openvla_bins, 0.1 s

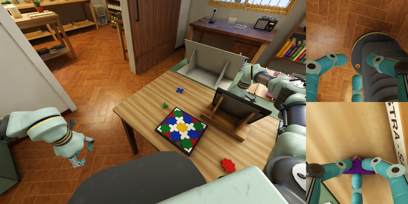R 507 11 784, 0 68 73, -100 -6 7, 18, tips 0 -18 146, 15 9 146, -15 8 146. L -295 219 501, 0 68 74, 68 -54 49, 37, tips 0 26 147, 23 -13 147, -23 -13 147. Base. Head -17 47. Camera 603, 0 -68 -74

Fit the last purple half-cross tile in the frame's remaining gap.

124 121 123 128 123 123 6 128 129 128 128 128 128 128 128 128 128 128 128 128 128 128 66 128 128 128 128 128 128 128 128 128 128 128 128 128 128
